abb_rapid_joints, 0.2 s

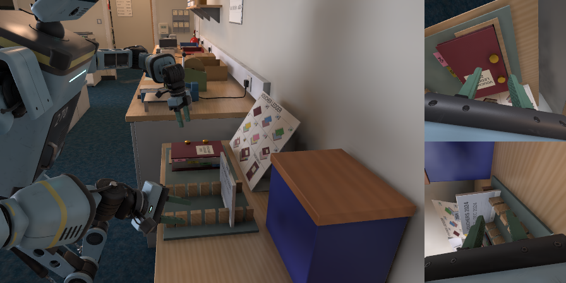R joints 33 79 -46 130 -11 -29 -24, 455 -299 115, 81 32 -49, -36 -38 -85, 40. L joints 111 53 -92 116 -105 81 -147, 487 245 165, 18 1 -98, 51 86 10, 50. Torso joints 409. Base. Camera 445 -911 591, 13 90 -41, 99 -14 1
T_ROB_R: MoveAbsJ [33.3,78.9,-45.8,130.4,-11.3,-28.9,-23.8], vmax, fine, tool0;
T_ROB_R: g_MoveTo 39.6;
T_ROB_L: MoveAbsJ [110.6,53.4,-92.1,115.9,-105.5,81.5,-147.1], vmax, fine, tool0;
T_ROB_L: g_MoveTo 49.6;
Set_torso [408.9];
Set_base [0.0,0.0,0.0];

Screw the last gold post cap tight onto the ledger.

T_ROB_R: MoveAbsJ [33.3,78.9,-45.9,130.5,-11.3,-29.0,-23.9], vmax, fine, tool0;
T_ROB_L: MoveAbsJ [110.7,57.3,-92.0,125.0,-114.6,80.1,-140.7], vmax, fine, tool0;
